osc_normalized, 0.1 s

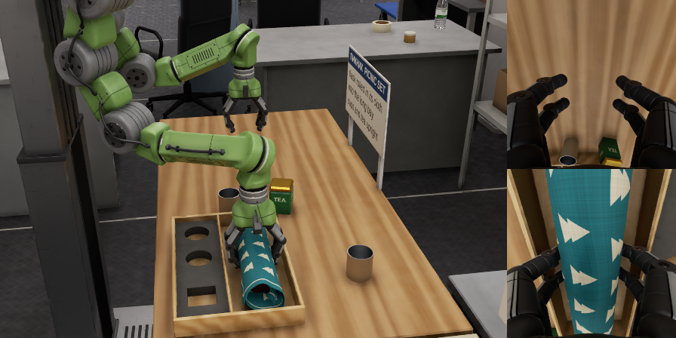R 365 -368 39, 0 0 -100, -100 -2 0, 64, tips 18 -40 146, 18 40 146, -18 40 147, -18 -40 146. L 393 175 126, 0 0 -100, 100 0 0, 63, tips 18 39 147, 18 -40 147, -18 -40 147, -18 40 147. Base. Camera 270 -1448 806, 8 89 -45, 99 -10 -2

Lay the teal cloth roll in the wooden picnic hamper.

[-0.002, 0.002, 0.005, 0.000, 0.000, 0.000, -0.21, 0.000, -0.052, 0.000, 0.000, 0.069, -0.006, 0.000, 0.069, -0.006, 0.000, -0.063, 0.000, 0.000, 0.000, 0.000, 0.000, 0.000, 0.000, 0.00, 0.000, 0.000, 0.000, 0.000, 0.000, 0.000, 0.000, 0.000, 0.000, 0.000, 0.000, 0.000, 0.000, 0.000, 0.000]
